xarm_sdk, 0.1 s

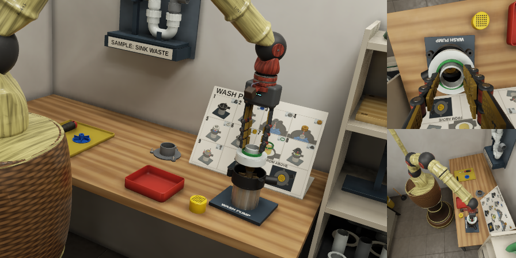R 489 -515 214, 0 0 -100, 18 98 0, 42. Base. Camera -635 -738 666, 88 32 -36, 38 -92 11
arm.set_servo_cartesian([489.3, -515.4, 213.5, 179.8, 0.0, 169.9])
arm.set_gripper_position(272)
base.move(0.0, 0.0, 0.0)

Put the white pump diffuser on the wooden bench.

arm.set_servo_cartesian([503.5, -484.7, 225.4, 179.8, -0.2, 169.9])
arm.set_gripper_position(249)
base.move(-0.1, 0.0, 0.0)
